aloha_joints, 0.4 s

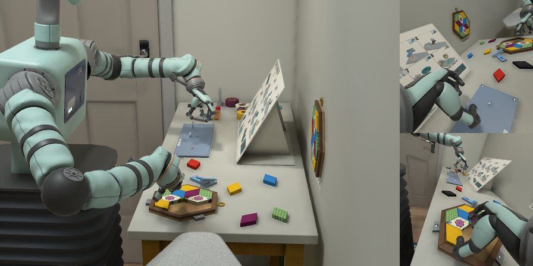R joints 42 63 -57 122 99 -45 14, 347 -90 44, -33 32 -89, 55 83 10, 28, tips 13 11 91, 13 67 92, 6 36 62. L joints 1 71 5 107 125 -75 8, 394 360 94, -20 -37 -91, -87 49 0, 31, tips 13 -9 91, 13 -69 91, 5 -37 62. Torso joints 245. Base. Camera 562 -1456 705, -9 94 -34, 100 8 -2
[0.012, 1.232, 0.088, 1.860, 2.175, -1.306, 0.131, 0.39, 0.013, -0.009, 0.091, 0.013, -0.069, 0.091, 0.005, -0.037, 0.062, 0.740, 1.104, -0.994, 2.122, 1.735, -0.778, 0.238, 0.35, 0.013, 0.011, 0.091, 0.013, 0.067, 0.092, 0.006, 0.036, 0.062, 0.245, 0.000, 0.000, 0.000]

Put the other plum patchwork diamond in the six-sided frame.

[0.012, 1.232, 0.089, 1.860, 2.175, -1.306, 0.131, 0.39, 0.013, -0.009, 0.091, 0.013, -0.069, 0.091, 0.005, -0.037, 0.062, 0.766, 1.118, -0.961, 2.077, 1.495, -0.734, 0.606, 0.35, 0.013, 0.011, 0.091, 0.013, 0.067, 0.092, 0.006, 0.037, 0.062, 0.245, 0.000, 0.000, 0.000]
